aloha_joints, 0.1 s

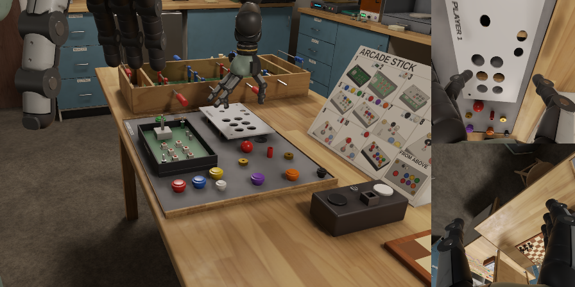R joints -39 139 48 111 -73 32 61, 493 -264 418, 0 0 -100, 0 100 0, 126, tips 0 -75 145, 23 74 147, 0 74 147, -23 74 147. L joints 61 68 -77 64 -72 -3 -59, 479 596 95, 0 -1 -100, 80 60 -1, 98, tips 0 59 145, 23 -103 129, 0 -57 147, -23 -101 131. Torso joints 851. Base. Camera 655 -545 507, -20 88 -44, 97 23 2
[1.060, 1.184, -1.345, 1.108, -1.264, -0.051, -1.037, 0.78, 0.000, 0.059, 0.145, 0.023, -0.103, 0.129, 0.000, -0.057, 0.147, -0.023, -0.101, 0.131, -0.679, 2.425, 0.846, 1.938, -1.279, 0.563, 1.063, 1.00, 0.000, -0.075, 0.145, 0.023, 0.074, 0.147, 0.000, 0.074, 0.147, -0.023, 0.074, 0.147, 0.851, 0.000, 0.000, 0.000]

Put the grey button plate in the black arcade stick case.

[1.054, 1.171, -1.353, 1.075, -1.243, -0.042, -1.091, 0.78, 0.000, 0.059, 0.145, 0.023, -0.103, 0.129, 0.000, -0.058, 0.147, -0.023, -0.103, 0.129, -0.680, 2.424, 0.845, 1.938, -1.279, 0.563, 1.063, 1.00, 0.000, -0.075, 0.145, 0.023, 0.074, 0.147, 0.000, 0.074, 0.147, -0.023, 0.074, 0.147, 0.851, 0.000, 0.000, 0.000]
